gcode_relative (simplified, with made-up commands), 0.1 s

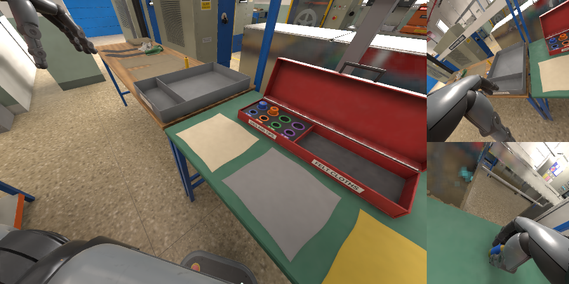R 362 -742 29, -1 1 -100, 52 -86 -1, 17, tips 17 29 124, 25 61 124, 6 64 125, -13 41 59. L 412 444 322, 0 0 -100, -100 0 0, 96, tips 17 13 122, 29 -106 123, 6 -107 125, -18 -107 121. Base. Head 14 46. Camera 128 20 417, 68 17 -72, 25 -97 0

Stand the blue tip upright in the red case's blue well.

T1 G91 G1 X-0.1 Y0.0 Z10.8 A0.0 B0.0 C0.0 S2.0
